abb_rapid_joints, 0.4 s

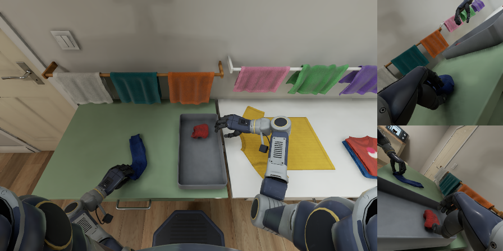R joints 22 18 -2 77 66 -91 -85, 486 -154 953, 17 44 -88, 33 82 47, 37, tips 15 21 124, 21 73 125, 4 73 125, -13 73 122, -28 76 109. L joints 38 -13 21 78 76 -82 -113, 329 278 822, 46 -27 -85, -73 43 -53, 16, tips 15 -32 124, 21 -63 125, 4 -63 125, -13 -61 122, -28 -63 110. Torso joints 709. Base. Head 0 55. Camera 104 0 1559, 57 0 -82, 0 -100 0
T_ROB_R: MoveAbsJ [22.4,18.0,-1.8,76.9,65.6,-91.2,-85.2], vmax, fine, tool0;
T_ROB_R: g_MoveTo 36.9;
T_ROB_R: Set_thumb [14.8,20.9,124.4];
T_ROB_R: Set_index [21.2,72.9,125.2];
T_ROB_R: Set_middle [3.9,72.6,125.1];
T_ROB_R: Set_ring [-12.7,73.1,121.8];
T_ROB_R: Set_little [-27.7,75.6,109.3];
T_ROB_L: MoveAbsJ [38.1,-13.1,20.6,78.2,75.7,-82.4,-113.0], vmax, fine, tool0;
T_ROB_L: g_MoveTo 16.5;
T_ROB_L: Set_thumb [15.3,-31.9,123.6];
T_ROB_L: Set_index [21.0,-63.4,125.0];
T_ROB_L: Set_middle [3.9,-63.3,125.2];
T_ROB_L: Set_ring [-12.6,-61.4,121.8];
T_ROB_L: Set_little [-28.0,-63.1,109.6];
Set_torso [708.8];
Set_base [0.0,0.0,0.0];
Set_head [0.0,55.0];

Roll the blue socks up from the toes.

T_ROB_R: g_MoveTo 37.1;
T_ROB_R: Set_thumb [14.9,20.8,124.4];
T_ROB_R: Set_index [21.1,72.2,125.1];
T_ROB_R: Set_middle [4.0,72.6,125.1];
T_ROB_R: Set_ring [-12.6,73.2,121.7];
T_ROB_R: Set_little [-27.6,75.0,109.3];
T_ROB_L: MoveAbsJ [39.4,-10.0,22.6,69.0,82.0,-87.9,-120.3], vmax, fine, tool0;
T_ROB_L: g_MoveTo 0.0;
T_ROB_L: Set_thumb [17.4,-53.5,116.6];
T_ROB_L: Set_index [20.1,-50.7,121.8];
T_ROB_L: Set_middle [3.9,-56.0,123.0];
T_ROB_L: Set_ring [-12.6,-56.7,121.8];
T_ROB_L: Set_little [-28.0,-59.2,109.6];
